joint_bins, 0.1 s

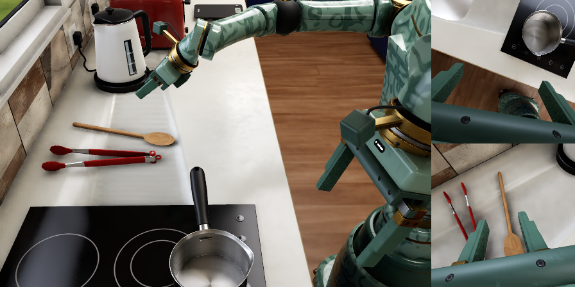R joints 98 7 -83 59 70 -94 99, 735 -92 152, 69 -22 -69, -30 -95 1, 44. L joints 133 83 -87 108 146 -134 86, 420 455 280, 34 3 -94, 17 -99 3, 110. Torso joints 300. Camera 589 805 654, -2 -80 -60, -100 2 1

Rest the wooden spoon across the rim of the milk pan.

126 129 134 132 125 122 129 102 126 130 134 130 131 124 132 255 121
